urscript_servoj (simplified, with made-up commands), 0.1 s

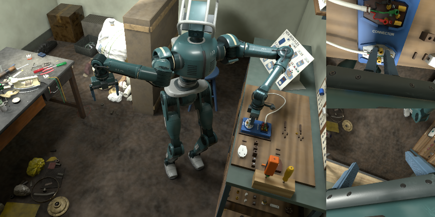R joints 113 13 70 107 64 97 55, 164 -571 345, 0 0 -100, 0 100 0, 110. L joints 98 52 -119 115 -96 67 109, 402 229 81, 1 0 -100, 72 -69 1, 16. Torso joints 431. Base. Camera 1252 -659 1253, -68 25 -69, 35 94 0
right: servoj([1.9724, 0.2321, 1.2166, 1.8593, 1.1211, 1.6877, 0.9529])
right: rq_move(0)
left: servoj([1.7129, 0.9155, -2.0774, 2.0032, -1.6729, 1.1695, 1.8954])
left: rq_move(218)
set_torso([0.431])
set_base([0.000, 0.000, 0.0000])

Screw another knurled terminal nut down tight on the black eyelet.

right: servoj([1.9717, 0.2319, 1.2179, 1.8609, 1.1222, 1.6864, 0.9522])
left: servoj([1.6825, 0.9179, -2.0517, 1.9978, -1.6878, 1.1809, 2.4236])
set_torso([0.432])
set_base([0.000, 0.000, 0.0001])
